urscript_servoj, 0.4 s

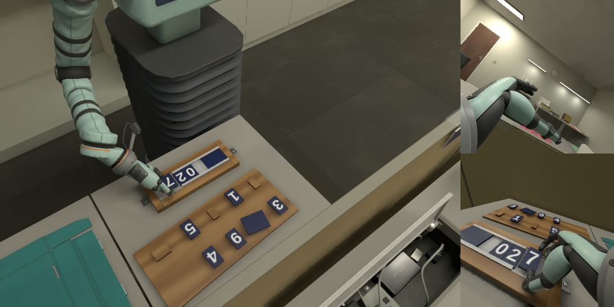R joints -15 13 11 114 72 -73 17, 339 -262 30, 1 53 -85, 100 -2 0, 28, tips 13 12 91, 14 67 92, 5 38 53. L joints -25 124 15 132 108 57 44, 465 229 489, 44 -90 3, -85 -42 -30, 81, tips 13 10 103, 18 -89 104, 3 -89 105. Torso joints 257. Base. Camera 824 -426 798, -48 37 -80, 60 80 0
servoj([-0.2623, 0.2355, 0.1902, 1.9961, 1.2561, -1.2667, 0.2899]) # right
rq_move(168) # right
set_thumb([0.013, 0.012, 0.091]) # right
set_index([0.014, 0.067, 0.092]) # right
set_middle([0.005, 0.038, 0.053]) # right
servoj([-0.4296, 2.1624, 0.2564, 2.2999, 1.8889, 0.9953, 0.7753]) # left
rq_move(0) # left
set_thumb([0.013, 0.010, 0.103]) # left
set_index([0.018, -0.089, 0.104]) # left
set_middle([0.003, -0.089, 0.105]) # left
set_torso([0.257])
set_base([0.000, 0.000, 0.0000])

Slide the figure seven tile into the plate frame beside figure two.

servoj([-0.2568, 0.2307, 0.1872, 1.9733, 1.2533, -1.2533, 0.2681]) # right
rq_move(217) # right
set_thumb([0.013, 0.018, 0.090]) # right
set_index([0.014, 0.060, 0.090]) # right
set_base([0.000, 0.000, 0.0003])
